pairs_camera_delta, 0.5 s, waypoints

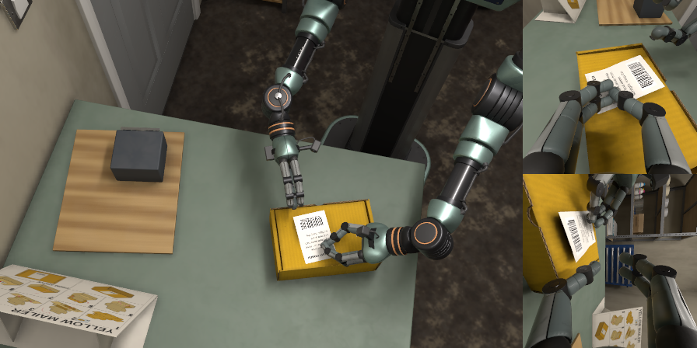R 73 60 1226, 16 97 -19, 2 -19 -98, 26, tips 0 -22 145, 12 21 147, -12 21 147. L 154 162 1238, -81 13 57, 17 -88 44, 0, tips 0 7 144, 12 -3 146, -12 -1 143. Base. Camera 1278, 1 -44 -90

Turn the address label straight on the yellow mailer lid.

R: position x=+2 y=+7 z=+17 rotation rx=+9.1 ry=-9.9 rz=-10.7 thumb thumb_x=+0 thumb_y=+0 thumb_z=+0 index index_x=+0 index_y=+0 index_z=+0 middle middle_x=+0 middle_y=+1 middle_z=+0 | L: position x=+4 y=+3 z=+9 rotation rx=+0.2 ry=+0.7 rz=-0.3 thumb thumb_x=+0 thumb_y=-1 thumb_z=-1 index index_x=+0 index_y=+0 index_z=+0 middle middle_x=+0 middle_y=-4 middle_z=+3 | base forward=+0 left=+0 turn_left=+0.0
